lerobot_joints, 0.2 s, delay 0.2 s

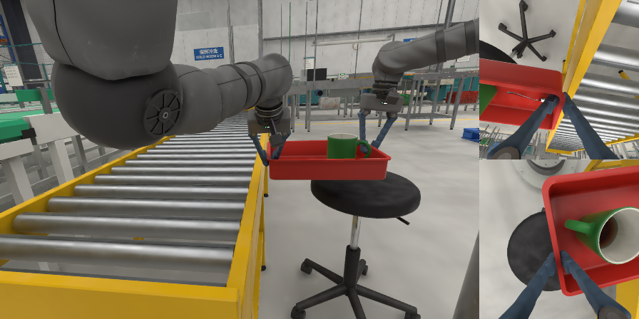R joints 43 44 -65 83 88 -84 78, 532 -281 104, 5 13 -99, 34 93 14, 3. L joints 20 12 -44 92 34 -83 49, 549 29 103, 46 -18 -87, 35 94 0, 3. Camera -43 245 304, 93 -20 -30, -23 -97 -5
{"right_j1.pos": 43.2, "right_j2.pos": 44.2, "right_j3.pos": -64.5, "right_j4.pos": 83.3, "right_j5.pos": 88.0, "right_j6.pos": -83.8, "right_j7.pos": 78.3, "right_grip.pos": 2, "left_j1.pos": 19.9, "left_j2.pos": 12.0, "left_j3.pos": -44.2, "left_j4.pos": 91.6, "left_j5.pos": 34.5, "left_j6.pos": -83.3, "left_j7.pos": 48.6, "left_grip.pos": 2}

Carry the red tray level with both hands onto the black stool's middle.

{"right_j1.pos": 42.4, "right_j2.pos": 49.5, "right_j3.pos": -59.9, "right_j4.pos": 71.2, "right_j5.pos": 94.5, "right_j6.pos": -80.7, "right_j7.pos": 59.6, "right_grip.pos": 0, "left_j1.pos": 25.8, "left_j2.pos": -3.4, "left_j3.pos": -49.0, "left_j4.pos": 74.8, "left_j5.pos": 25.8, "left_j6.pos": -80.0, "left_j7.pos": 51.5, "left_grip.pos": 0}
